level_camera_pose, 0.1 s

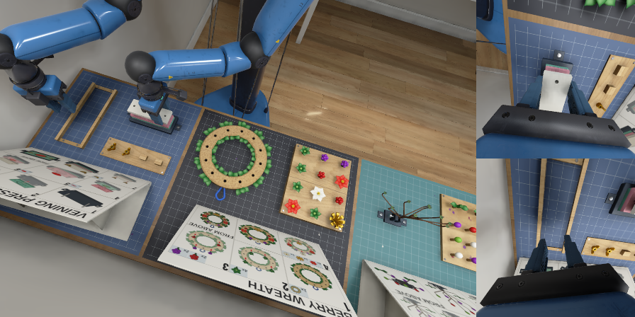R -483 646 382, 1 100 0, 100 -1 5, 34. L -198 688 397, 0 100 0, -30 0 -95, 50. Base. Camera 758, 8 94 33, 100 -9 0
R379661345501600500600499505034 L450672349500600500470500405050 B500500500

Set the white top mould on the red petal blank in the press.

L450673349499600500470500404040
